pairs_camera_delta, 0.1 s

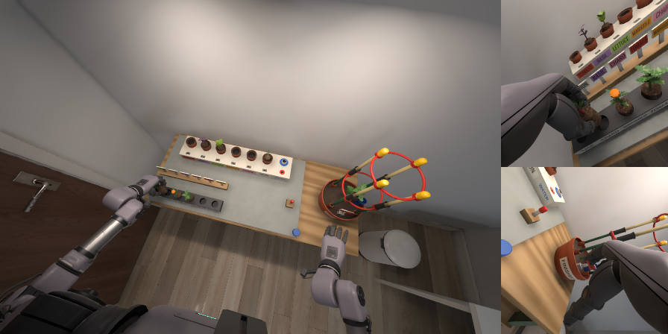R 333 311 686, 55 22 81, 12 -97 19, 96, tips 15 -12 123, 26 105 124, 5 106 125, -16 106 122, -40 102 103. L -444 107 829, 0 39 92, -23 89 -38, 26, tips 15 -25 124, 22 -66 125, 5 -66 125, -12 -62 122, -31 -62 109. Base. Camera 923, 0 -40 -92

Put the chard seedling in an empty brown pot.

R: position x=+0 y=+0 z=+0 | L: position x=+12 y=-22 z=-39 rotation rx=+0.0 ry=+0.6 rz=+1.4 grip=-15 thumb thumb_x=+1 thumb_y=-5 thumb_z=-1 index index_x=+0 index_y=+3 index_z=-1 middle middle_x=+0 middle_y=+2 middle_z=+0 ring ring_x=+0 ring_y=+0 ring_z=+0 little little_x=+0 little_y=+0 little_z=+0 | base forward=+0 left=+0 turn_left=+0.0
